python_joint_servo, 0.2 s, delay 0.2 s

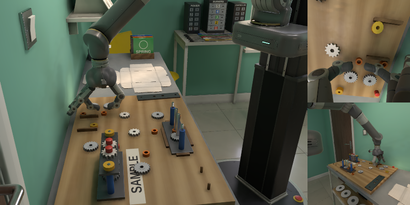R joints 1 67 -30 78 26 53 -39, 666 -213 44, 0 0 -100, 95 -32 0, 27, tips 0 -27 158, 30 124 157, 0 24 160, -30 121 160. Torso joints 847. Base. Camera 1016 761 555, -46 -78 -43, -86 51 0
arm.servo_j([0.010, 1.165, -0.521, 1.363, 0.449, 0.930, -0.679])
arm.gripper.move(0.027)
arm.move_thumb(0.000, -0.027, 0.158)
arm.move_index(0.030, 0.124, 0.157)
arm.move_middle(0.000, 0.024, 0.160)
arm.move_ring(-0.030, 0.121, 0.160)
torso.move(0.847)
base.move(0.000, 0.000, 0.000)

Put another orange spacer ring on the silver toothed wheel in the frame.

arm.servo_j([0.017, 1.190, -0.511, 1.348, 0.459, 0.913, -0.674])
arm.gripper.move(0.023)
arm.move_thumb(0.000, -0.025, 0.158)
arm.move_index(0.030, 0.124, 0.158)
arm.move_middle(0.000, 0.020, 0.159)
arm.move_ring(-0.030, 0.125, 0.157)
